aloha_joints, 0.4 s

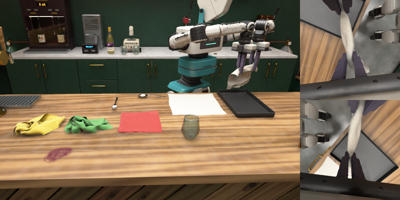R joints 108 19 -90 94 107 -95 -15, 427 -40 1086, 0 0 -100, 100 2 0, 8. L joints 108 28 -91 99 108 -95 -18, 428 91 1088, 0 -1 -100, -100 1 0, 19. Torso joints 399. Base. Camera 1185 -1219 1463, -75 52 -40, 56 83 1
[1.892, 0.493, -1.581, 1.736, 1.879, -1.658, -0.321, 0.15, 1.877, 0.336, -1.564, 1.647, 1.867, -1.656, -0.270, 0.07, 0.399, 0.000, 0.000, 0.000]

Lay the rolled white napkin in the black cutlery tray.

[1.893, 0.493, -1.580, 1.737, 1.879, -1.658, -0.318, 0.11, 1.878, 0.335, -1.564, 1.646, 1.868, -1.656, -0.265, 0.05, 0.399, 0.000, 0.000, -0.047]
